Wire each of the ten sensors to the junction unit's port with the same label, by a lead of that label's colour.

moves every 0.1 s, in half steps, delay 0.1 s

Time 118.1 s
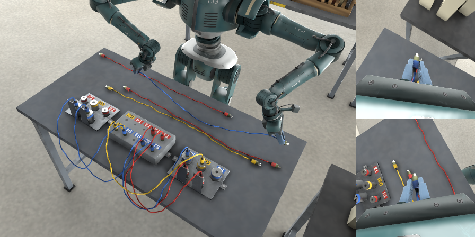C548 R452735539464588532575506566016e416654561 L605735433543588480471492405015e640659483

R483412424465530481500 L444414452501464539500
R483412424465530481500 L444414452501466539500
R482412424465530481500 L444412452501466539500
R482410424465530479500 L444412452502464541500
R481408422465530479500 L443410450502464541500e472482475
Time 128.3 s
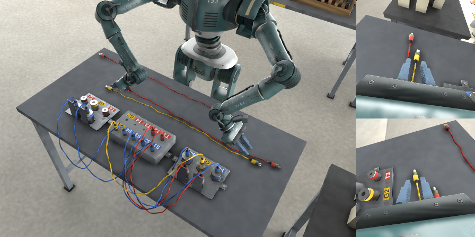C548 R423756536436564543556500583026e423667552 L576756435564564458446499416026e596670457

hold
R486508508e489510518 L512508490
R472518517500498500500e483524532 L525516478
R462528526500496500500e478528540 L533524469e528516510
R463532523e483530541 L532526467
R474534518500498500500e490530530 L527532477
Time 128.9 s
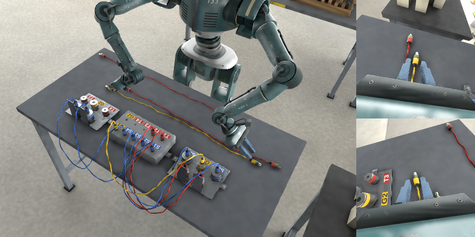C548 R419759539436564542555500583026e420671557 L580759431564564458446499416026e598671458

R484532509 L511530488
R492528502 L503528497
R499522502e504522505 L502522499
R501512502 L502512499
hold
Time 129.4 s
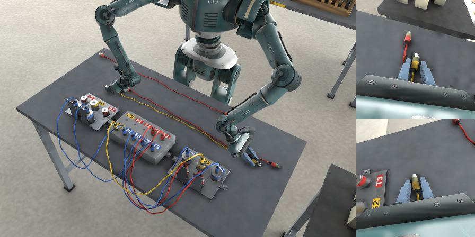C548 R415767541435564542554500584026e420677561 L584766428564564458446499416026e598675459

hold
R500504500500500500474 L500506500502500501474
hold
hold
hold
